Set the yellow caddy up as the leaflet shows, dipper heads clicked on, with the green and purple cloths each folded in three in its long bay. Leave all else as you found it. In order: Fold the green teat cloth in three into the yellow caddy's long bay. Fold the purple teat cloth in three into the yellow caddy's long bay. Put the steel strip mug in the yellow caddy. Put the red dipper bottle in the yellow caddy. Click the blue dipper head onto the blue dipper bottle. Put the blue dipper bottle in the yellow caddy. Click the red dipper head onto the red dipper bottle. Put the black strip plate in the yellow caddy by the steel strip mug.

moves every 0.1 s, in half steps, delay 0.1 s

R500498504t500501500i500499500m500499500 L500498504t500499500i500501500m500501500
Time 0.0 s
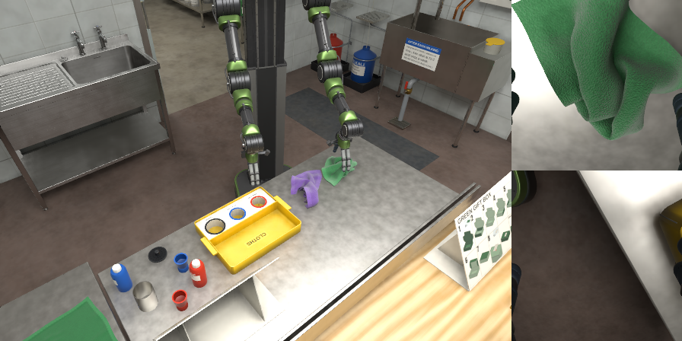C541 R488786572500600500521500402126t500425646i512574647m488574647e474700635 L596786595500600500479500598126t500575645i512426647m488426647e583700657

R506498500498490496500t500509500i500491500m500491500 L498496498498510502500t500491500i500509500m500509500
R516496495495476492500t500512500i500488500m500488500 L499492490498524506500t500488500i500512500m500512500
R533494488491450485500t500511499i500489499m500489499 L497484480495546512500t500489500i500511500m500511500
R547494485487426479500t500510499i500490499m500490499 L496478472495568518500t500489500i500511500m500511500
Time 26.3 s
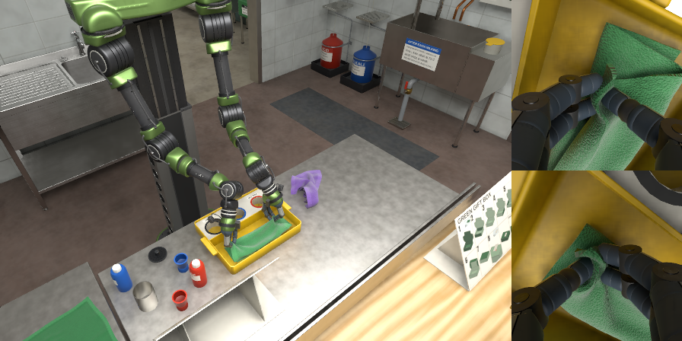C541 R467795476500600500522500598001t500491646i512508647m488510647e400719538 L510795509500600500582500443000t500512645i512497647m488495646e465722598

hold
hold
hold
R498498502
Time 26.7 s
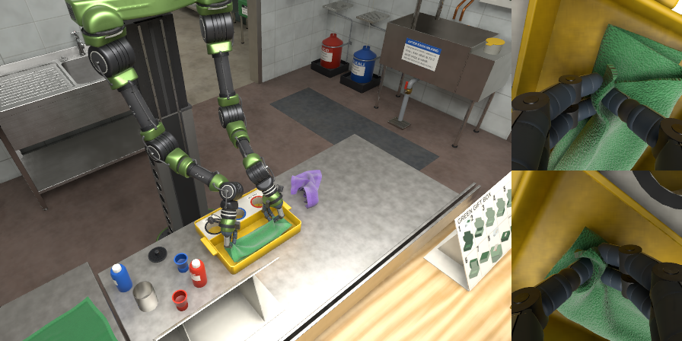C541 R467796476500600500522500598001t500491646i512508647m488510647e399720538 L510796509500600500582500443000t500512645i512497647m488495646e465722598

hold
L500496500
hold
hold
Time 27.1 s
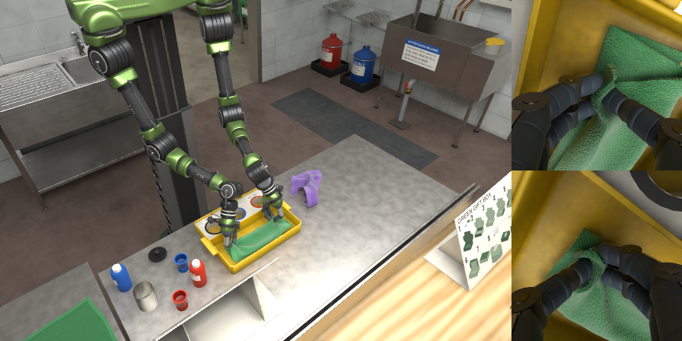C541 R467796476500600500522500598001t500491646i512508647m488510647e399719538 L510796509500600500582500443000t500512645i512497647m488495646e465722598

hold
hold
R498496502t500515493i500490496m500490496 L500498502t500488495i500509495m500508496
R498494500t500502497i500501498m500500498 L502496502t500499498i500496498m500496498
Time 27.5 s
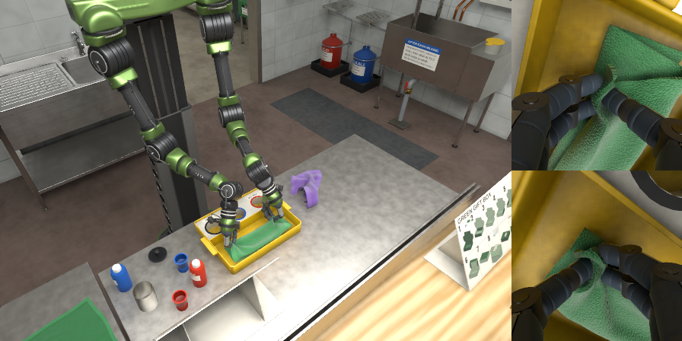C541 R467796476500600500522500598001t500491646i512508647m488510647e399719538 L510796509500600500582500443000t500512645i512497647m488495646e465722599

R496494500t500487499i500514500m500512500 L502494504t500511501i500482500m500483500
R496494500t500482500i500517500m500516500 L502492504t500516501i500478500m500479500
R496494500t500482500i500516500m500517500 L502492504t500516501i500479500m500482501
R496488500t500491500i500508500m500509500 L502490504t500508500i500490500m500491500
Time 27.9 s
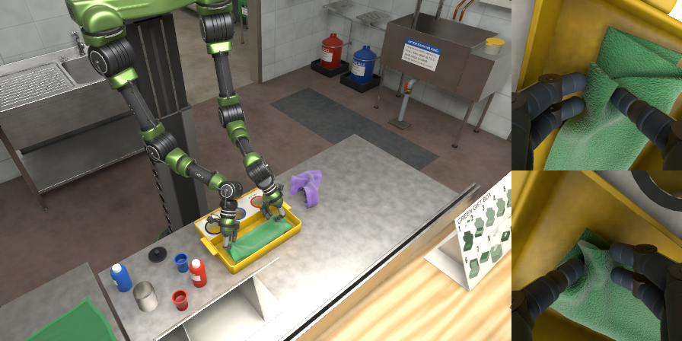C541 R466795476500600500522500598027t500477646i512522647m488521647e399720538 L510795509500600500582500443027t500523645i512479646m488479646e465722599

R498470500m500503500 L502476506t500502500i500497500m500497500
R500448506498496500500t500501500 L505460514500502500500
R506438528498472500500t500501500 L518442535
R510440557500442500500 L532436560
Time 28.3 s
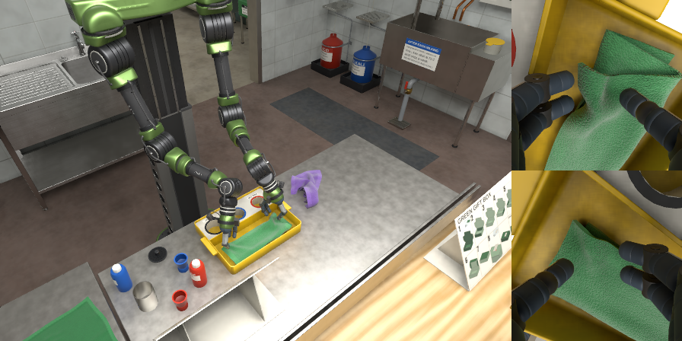C541 R467790476500600500520500598037t500472645i512527646m488527646e398720539 L511790511500600500582500443038t500528645i512473646m488474646e465723600

R517458581500416500500 L545452585500502500500
R520478595500400500500 L550472595
R522492598500396500500 L545490587
R522498594500398498500 L536496564
